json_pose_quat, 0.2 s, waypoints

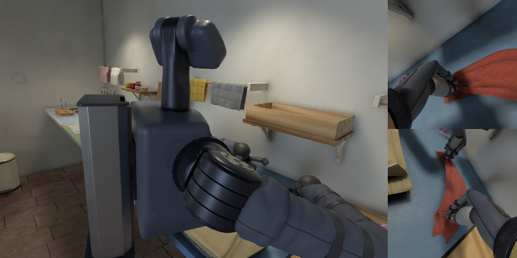R 502 24 28, 0 0 -100, 48 88 0, 0, tips 15 39 125, 22 53 126, 4 52 126, -12 47 122, -28 49 109. L 520 286 29, 1 1 -100, -84 -55 -2, 0, tips 14 -38 125, 22 -51 126, 5 -50 126, -13 -47 122, -27 -49 110. Base. Camera -90 -495 556, 35 90 -27, 94 -35 5
{"right": {"position": [0.502, 0.024, 0.028], "rotation": [0.000, 0.246, 0.969, 0.002], "gripper": 0.000, "thumb": [0.015, 0.039, 0.125], "index": [0.022, 0.053, 0.126], "middle": [0.004, 0.052, 0.126], "ring": [-0.012, 0.047, 0.122], "little": [-0.028, 0.049, 0.109]}, "left": {"position": [0.520, 0.286, 0.029], "rotation": [0.009, -0.880, 0.475, -0.003], "gripper": 0.000, "thumb": [0.014, -0.038, 0.125], "index": [0.022, -0.051, 0.126], "middle": [0.005, -0.050, 0.126], "ring": [-0.013, -0.047, 0.122], "little": [-0.027, -0.049, 0.110]}, "base": [0.000, 0.000, 0.000]}

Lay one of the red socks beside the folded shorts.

{"right": {"position": [0.504, 0.024, 0.022], "thumb": [0.020, 0.077, 0.106], "index": [0.019, 0.031, 0.116], "middle": [0.005, 0.042, 0.120], "little": [-0.027, 0.050, 0.109]}, "left": {"position": [0.522, 0.285, 0.023], "rotation": [0.004, -0.880, 0.475, -0.002], "thumb": [0.020, -0.075, 0.106], "index": [0.019, -0.030, 0.116], "middle": [0.005, -0.040, 0.120], "little": [-0.028, -0.050, 0.109]}}
